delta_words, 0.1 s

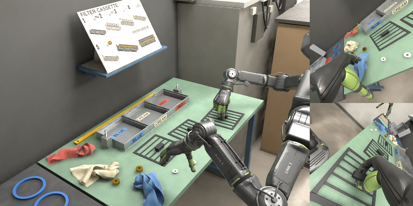R 336 893 1472, 0 100 0, -54 0 -84, 22, tips 15 29 124, 24 66 125, 6 66 125, -10 40 66, -21 39 59. L 56 784 934, 0 100 0, 85 0 -52, 96, tips 15 12 123, 21 -106 124, 4 -106 125, -13 -107 122, -28 -104 102. Base. Camera 915, -2 48 88, 100 5 0

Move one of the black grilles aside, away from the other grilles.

R right 0 close 4t500504500i500498500m500499499r501500498l500500499 L right 0 tipaway 0
